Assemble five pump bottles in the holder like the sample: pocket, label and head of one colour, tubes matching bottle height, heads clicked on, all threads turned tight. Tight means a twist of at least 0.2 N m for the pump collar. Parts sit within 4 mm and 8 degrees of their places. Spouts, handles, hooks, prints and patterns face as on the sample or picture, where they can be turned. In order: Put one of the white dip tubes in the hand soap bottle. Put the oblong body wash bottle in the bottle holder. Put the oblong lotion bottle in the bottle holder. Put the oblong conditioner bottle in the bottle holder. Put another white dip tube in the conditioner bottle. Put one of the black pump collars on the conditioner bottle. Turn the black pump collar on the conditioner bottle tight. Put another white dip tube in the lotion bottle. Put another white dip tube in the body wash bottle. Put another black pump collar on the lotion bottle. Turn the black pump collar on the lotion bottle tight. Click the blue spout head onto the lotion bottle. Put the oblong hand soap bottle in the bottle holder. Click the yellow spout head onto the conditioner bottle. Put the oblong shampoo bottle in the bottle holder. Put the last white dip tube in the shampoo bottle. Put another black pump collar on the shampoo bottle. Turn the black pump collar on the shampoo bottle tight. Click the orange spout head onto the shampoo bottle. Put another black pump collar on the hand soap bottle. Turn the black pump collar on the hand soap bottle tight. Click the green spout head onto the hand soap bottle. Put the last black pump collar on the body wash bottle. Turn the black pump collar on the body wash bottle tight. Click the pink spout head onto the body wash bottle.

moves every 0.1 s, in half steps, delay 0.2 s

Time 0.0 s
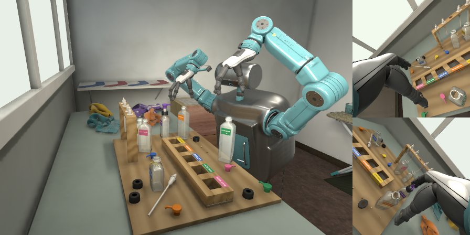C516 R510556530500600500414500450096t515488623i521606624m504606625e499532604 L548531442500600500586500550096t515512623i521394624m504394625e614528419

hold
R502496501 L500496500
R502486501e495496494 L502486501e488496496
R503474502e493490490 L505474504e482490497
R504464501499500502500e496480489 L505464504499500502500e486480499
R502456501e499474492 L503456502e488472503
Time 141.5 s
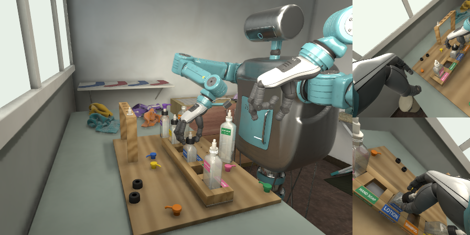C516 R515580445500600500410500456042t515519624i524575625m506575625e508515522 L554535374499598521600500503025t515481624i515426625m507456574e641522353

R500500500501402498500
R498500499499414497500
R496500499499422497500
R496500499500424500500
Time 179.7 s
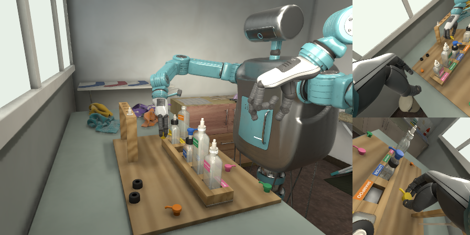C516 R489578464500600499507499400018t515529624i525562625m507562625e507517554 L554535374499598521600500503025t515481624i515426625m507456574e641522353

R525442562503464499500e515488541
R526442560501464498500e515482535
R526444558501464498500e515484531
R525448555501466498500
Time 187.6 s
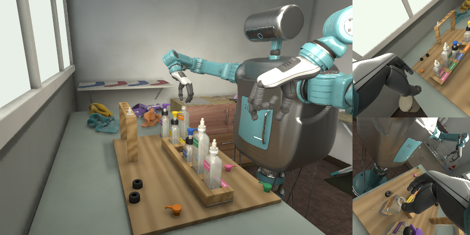C516 R512557525500600500557499418038t515520624i524573625m506573625e535521600 L554535374499598521600500503025t515481624i515426625m507456574e641522353

R494540498
R496546499
R498540499
R500528500
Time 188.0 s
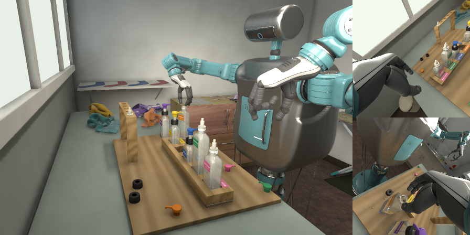C516 R511562524500600500557499418038t515520624i524573625m506573625e535522599 L554535374499598521600500503025t515481624i515426625m507456574e641522353

R500514500
hold
hold
hold
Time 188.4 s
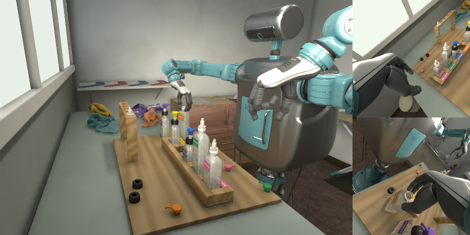C516 R511569524500600500557500418038t515520624i524573625m506573625e535524600 L554535374499598521600500503025t515481624i515426625m507456574e641522353

Rt500505500i500495500m500496500
hold
Ri500495500m500496500
Rt500504500i500495500m500496500
Rt500504500i500495500m500496500
Rt500504500i500495500m500496500
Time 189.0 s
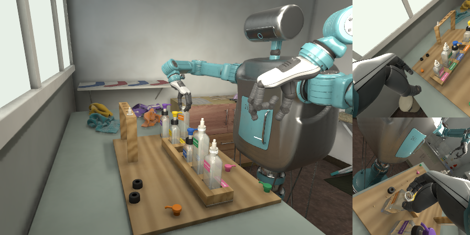C516 R511569524500600500557500418030t515525624i524568625m506570625e535524600 L554535374499598521600500503025t515481624i515426625m507456574e641522353

Rt500504500i500495500m500496500
Rt500499500i500501500m500496500
Ri500501500m500496500
Rm500495500
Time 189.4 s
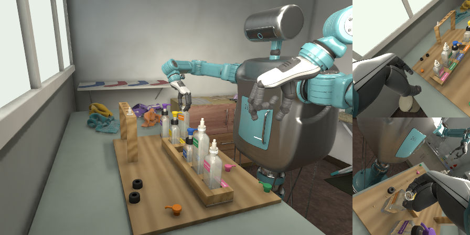C516 R511569524500600500557500418023t515527625i524564626m506565625e535524600 L554535374499598521600500503025t515481624i515426625m507456574e641522353

Rm500495500
Rt500502500i500498500m501500500
Rt501509498i499496499m500499499
Rt501514497i499494498m500497498
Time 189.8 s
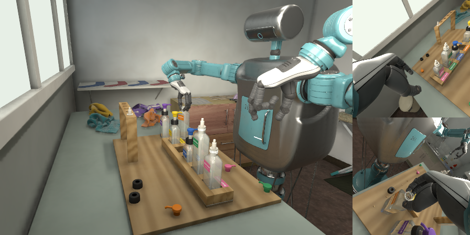C516 R511569524500600500557500418023t515525625i524565626m506561625e535524600 L554535374499598521600500503025t515481624i515426625m507456574e641522353

R500494500t501514496i499494498m500495497
R500480500t501514496i499493498m500493497
R511468487502504501500e496484499
R530460462502508501500
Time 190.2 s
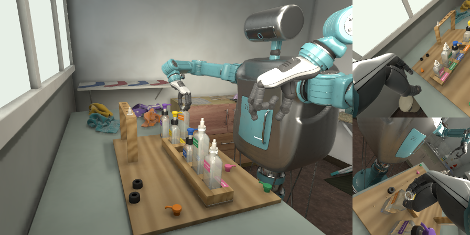C516 R511568524500600500557500418019t515529624i524564625m506561625e535524600 L554535374499598521600500503025t515481624i515426625m507456574e641522353

R543460437500510500500i499492498
R543464418500514500500
R538468409500516500500t501515496m499493497
R535468404498514499500t501517495i498491497m499492496e454466448
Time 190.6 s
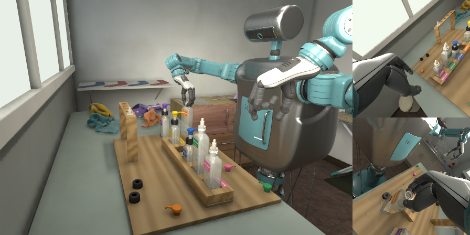C516 R516561517500600500553500415018t515529624i524564625m507561625e533520598 L554535374499598521600500503025t515481624i515426625m507456574e641523353

R533468404498514499500t502519494i498490497m499491496e453458439
R530470402498516499500e455454429
R515470402498518499500
R492472402498518499500
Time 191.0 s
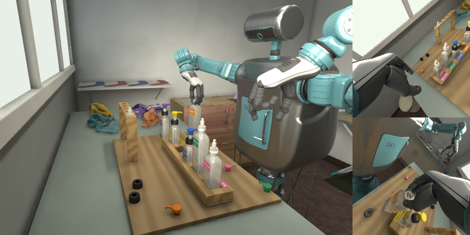C516 R524554498500600501544501410018t515529624i524563625m506561624e524513587 L554535374499598521600500503025t515481624i515426625m507456574e641523353

R464478409498518499500
R435488425498518499500
R421504441497518501500e479494444
R422524456499518502500e483502456
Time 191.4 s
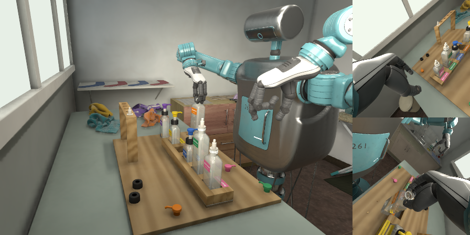C516 R523548478500600501532501405018t515530624i524563625m506561624e515505570 L554535374499598521600500503025t515481624i515426625m507456574e641523353

R442536471499514502500e487510470
R469534485499510502500
R491522497t501515495i499491497m500493497
R497514501t501512497i499493498m500494498
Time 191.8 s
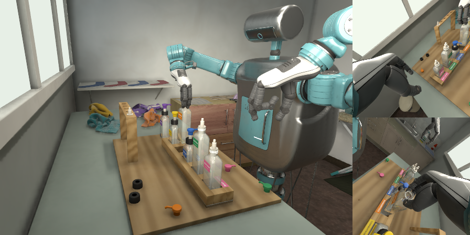C516 R509552467501600501521500402018t515530624i524563625m506561624e511506561 L554535374499598521600500503025t515481624i515426625m507456574e641523353

R499510502500502500500
hold
hold
hold
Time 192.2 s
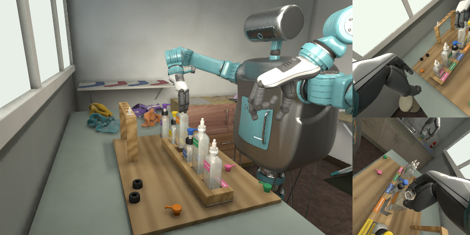C516 R507556467500600500518500402018t515529624i524563625m506561625e511507561 L554535374499598521600500503025t515481624i515426625m507456574e641523353

R497506501496500501500
R497512501492502499500
R497516501
R499516502
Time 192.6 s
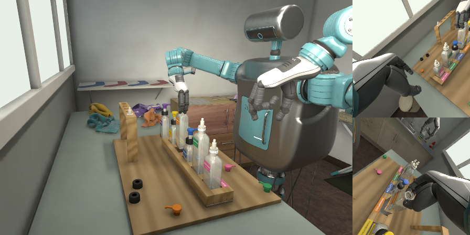C516 R507557467500600498518498402018t515529624i524563625m506560625e511508561 L554535374499598521600500503025t515481624i515426625m507456574e641523353

R500518500
R500516500
hold
R500502500
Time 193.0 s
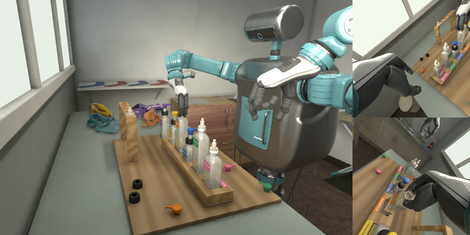C516 R507560467500600497517497401018t515529624i524563625m506560625e511510563 L554535374499598521600500503025t515481624i515426625m507456574e641523353

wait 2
R500508500
R500516500
R500522500
R500524500
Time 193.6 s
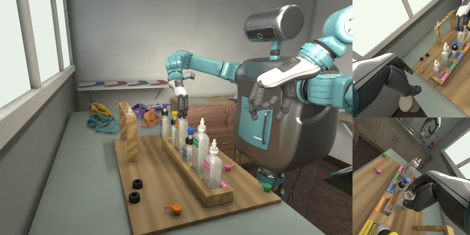C516 R507561467500600497517497401018t515529624i524563625m506560625e510511563 L554535374499598521600500503025t515481624i515426625m507456574e641523353

R500522500
R500516500
hold
hold
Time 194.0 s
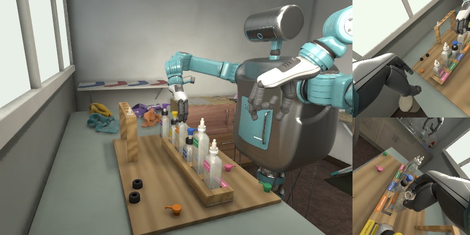C516 R507566467500600497517497401018t515529624i524563625m506560625e510513562 L554535374499598521600500503025t515481624i515426625m507456574e641523353

hold
Rt500507499i499496499m500497499
Rt501500500i500499500m500499500
Rt500499500i500501500m500501500
Rt500499500i500502500m500502500
Rt500498500i500503500m500503500
Rt500498500i500503500m500503500
Rt500492500i500508500m500511500
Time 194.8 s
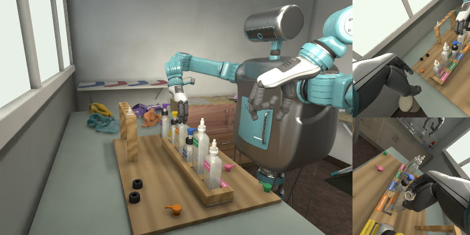C516 R507567467500600497517497401022t515527624i524565626m506562625e510513562 L554535374499598521600500503025t515481624i515426625m507456574e641523353

Rt500494500
hold
Rt500499500
hold
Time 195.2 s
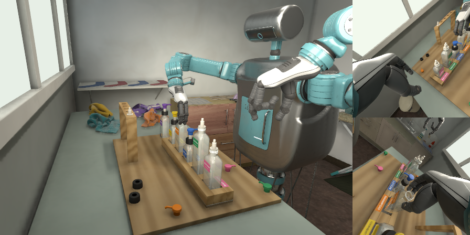C516 R507567467500600497517497401037t515521624i524572626m506572625e510514562 L554535374499598521600500503025t515481624i515426625m507456574e641523353

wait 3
R500492500
R500480500e504482501
R485468499500504500500e503480497
R459458496500514500500e502480494
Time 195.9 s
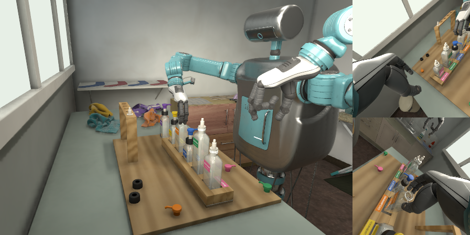C516 R507566467500600497517497401039t515520624i524573626m506574625e510513562 L554535374499598521600500503025t515481624i515426625m507456574e641523353

R432456495502524501500e501484492
R412460493502530501500e500482483
R403468492502534501500e497482473
R399470492502534501500e496484469
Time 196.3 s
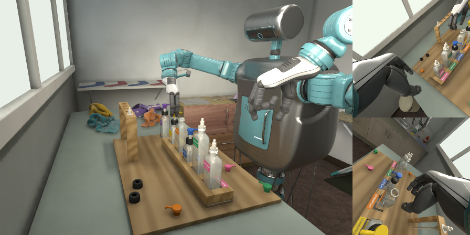C516 R497558466500600497505497400039t515520624i524573626m506574625e510509562 L554535374499598521600500503025t515481624i515426625m507456574e641522353

R399468492502534501500e496482463
R401470493502534501500
R401470491502534501500
R405472492502534501500
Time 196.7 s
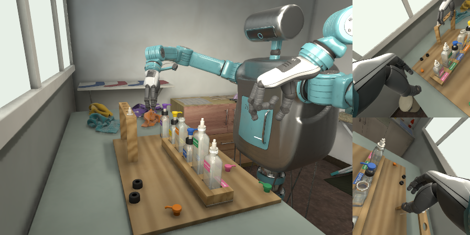C516 R476551465500600499480499402039t515520624i524573626m506574625e509506555 L554535374499598521600500503025t515481624i515426625m507456574e641522353

R424478495502528501500
R446484496502518501500
R471490498499510502500
R488496498
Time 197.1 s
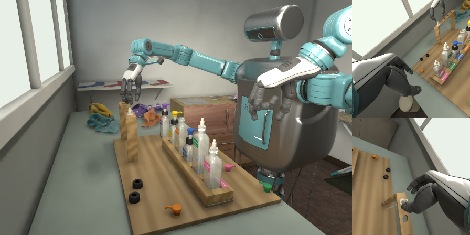C516 R458546464501600500460500408039t515520624i524573626m506574625e508505544 L554535374499598521600500503025t515481624i515426625m507456574e641523353

hold
hold
hold
R502516501t500506500i500494500m500496500
R502530501e498506506
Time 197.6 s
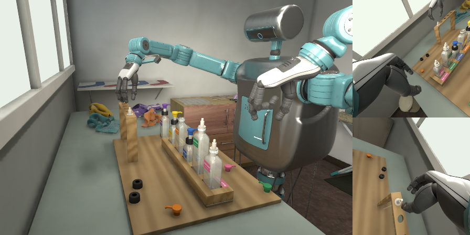C516 R456545463500600500457500410039t515520624i524573626m506574625e508505542 L554535374499598521600500503025t515481624i515426625m507456574e641523353

R502546501i500494500m500496500e496510505
R502550501t500503500m500496500
R502546501t501504499i500497499m500498499
R500530500t500501500i500499500m501499500
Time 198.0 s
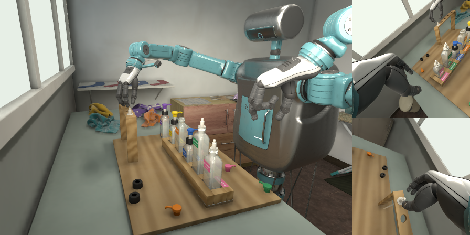C516 R456550463500600500457500410029t515525624i524568626m506570625e508506543 L554535374499598521600500503025t515481624i515426625m507456574e641522353

R500516500t500503500i500498500m500499500
Rt501509498i499495499m500496499
Rt500501500i500499500m500499500
Rt500497500i500502500
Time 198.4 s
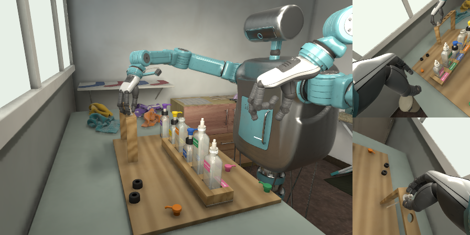C516 R456557463500600500457500410024t515528624i524566625m506568625e507509544 L554535374499598521600500503025t515481624i515426625m507456574e641523353

Rm500501501
Rt500502501i500496501m500497501
Rt500504500i500496500
Ri500495500m500495500
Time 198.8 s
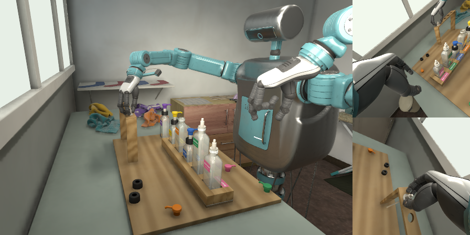C516 R456557463500600500457500410023t515528624i524566625m506566625e507509544 L554535374499598521600500503025t515481624i515426625m507456574e641523353

Rt500505500i500493500m500495500
Ri500495500m500495500
Ri500494500m500495500
Rt500499500i500493500m500500499
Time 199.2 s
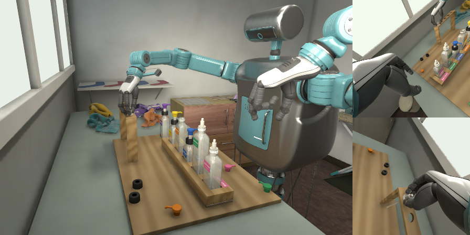C516 R456557463500600500457500410014t515532624i524560626m506562625e507509544 L554535374499598521600500503025t515481624i515426625m507456574e641523353

Rm500500499
Rt500505498i499498498m500497498
Rt500507498i499500498m500496499
R500492500t500506499i499500499
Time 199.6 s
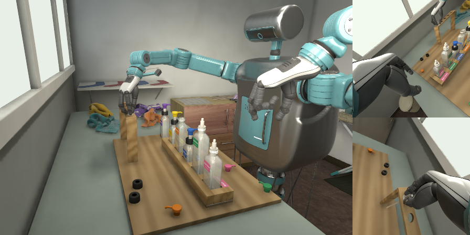C516 R456557463500600500457499410009t515533625i524554627m506560625e507509544 L554535374499598521600500503025t515481624i515426625m507456574e641523353

R500480500i499497499m500498500
R498458499
R498436499
R500420500m500498499
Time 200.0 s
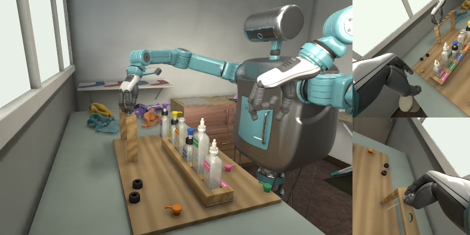C516 R456556463500600500457500410006t515535624i524555626m506558625e507508544 L554535374499598521600500503025t515481624i515426625m507456574e641523353

R502414501e509460480
R500412500e511458474
R500412500
R500412500
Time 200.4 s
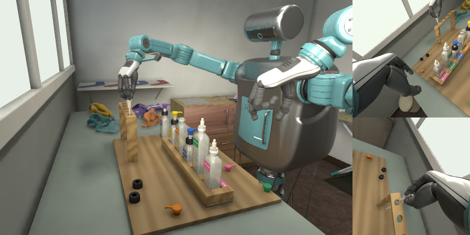C516 R456540463500600500457500410006t515535624i523554626m506557625e509502541 L554535374499598521600500503025t515481624i515426625m507456574e641522353

R500412500
R511422500
R534438501
R558462503e514466539
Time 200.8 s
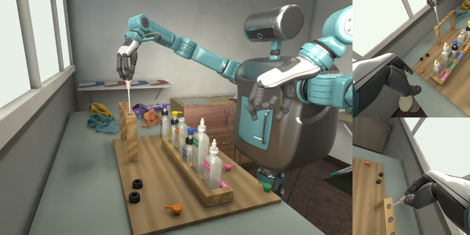C516 R456522463500600499457499410006t515535624i523554626m506557625e512495535 L554535374499598521600500503025t515481624i515426625m507456574e641522353

R584486508e514468568
R600504509501500498500t501505499m500497499e519474579
R605510509t501506499i500497499m500496499
R606510507t501507498
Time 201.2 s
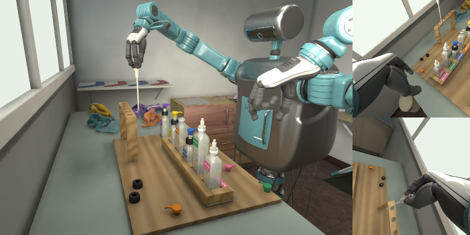C516 R467513464499600500457500410006t515535624i523554626m506557625e515489541 L554535374499598521600500503025t515481624i515426625m507456574e641522353

R606510507
R602510506e524480542
R597508506m499496498e525478532
R580506507e521482524
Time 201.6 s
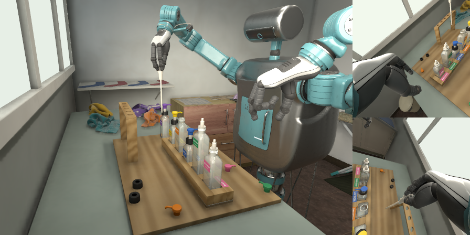C516 R489515466500600500457500410005t515536624i524554626m507557625e519485555 L554535374499598521600500503025t515481624i515426625m507456574e641523353

R556506504
R529502502
Rt500505499
Rt500504499i499498499m500497499
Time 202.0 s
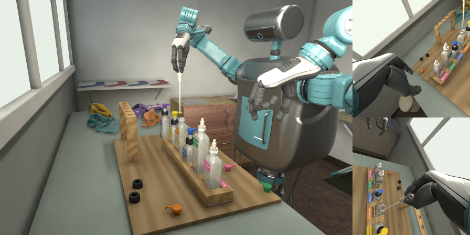C516 R506516467500600500457500410005t515536624i524554626m506557625e524481560 L554535374499598521600500503025t515481624i515426625m507456574e641522353

R500500500
hold
R500502500
R500508500497500501500
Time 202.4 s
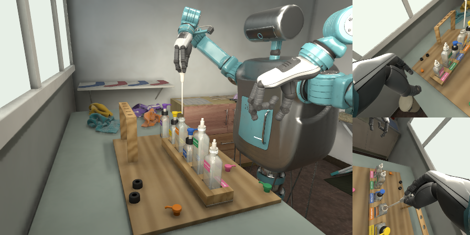C516 R507516467500600500457500410005t515535625i524554625m506557625e524481560 L554535374499598521600500503025t515481624i515426625m507456574e641522353

R502518501493500502500
R501532503493500502500
R499544502
R500558500
